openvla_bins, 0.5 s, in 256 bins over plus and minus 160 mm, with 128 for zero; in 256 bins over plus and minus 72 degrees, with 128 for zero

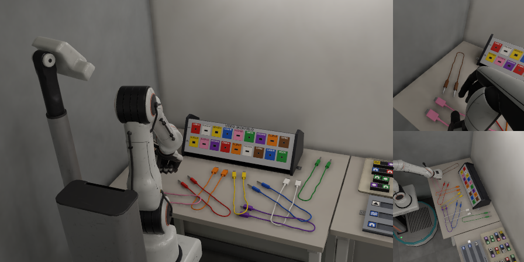R -171 186 1933, -33 85 42, 24 -35 91, 23, tips 23 33 159, 24 93 156, 9 61 104, -14 57 93, -30 56 84. Base. Camera 1178, -7 -87 -50

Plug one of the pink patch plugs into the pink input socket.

112 149 140 126 132 128 27 129 132 125 128 128 129 128 128 129 129 127 130 128 127 130 128 128 128
